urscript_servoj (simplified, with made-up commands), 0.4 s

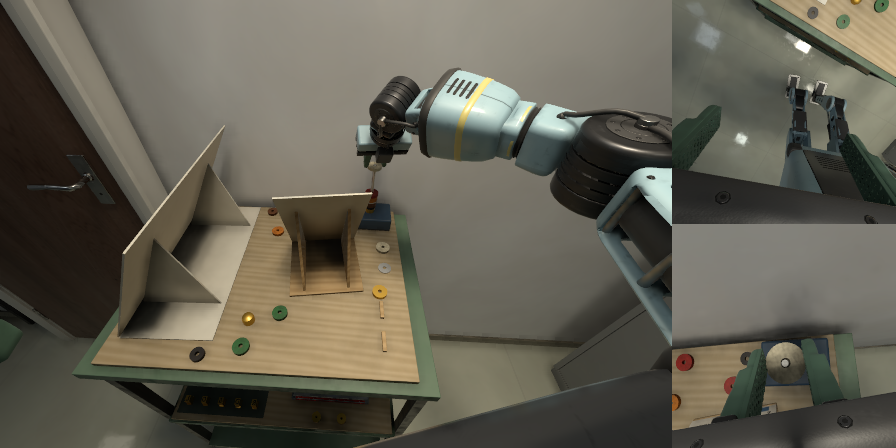R joints 111 28 -98 65 -108 65 51, 714 -237 209, 53 -8 -85, -14 -99 0, 33. L joints 151 59 -91 131 -47 102 -103, 260 240 388, 0 0 -100, 0 -100 0, 110. Torso joints 483. Base. Head -12 43. Camera 140 -17 560, 72 -15 -68, -21 -98 0
right: servoj([1.9363, 0.4824, -1.7098, 1.1295, -1.8854, 1.1362, 0.8897])
right: rq_move(179)
left: servoj([2.6351, 1.0345, -1.5883, 2.2940, -0.8194, 1.7806, -1.8033])
left: rq_move(0)
set_torso([0.483])
set_base([0.000, 0.000, 0.0000])
set_head([-0.2069, 0.7468])

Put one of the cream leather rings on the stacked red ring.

right: servoj([1.8584, 0.4788, -1.7296, 1.1241, -1.9402, 1.0635, 0.9288])
right: rq_move(185)
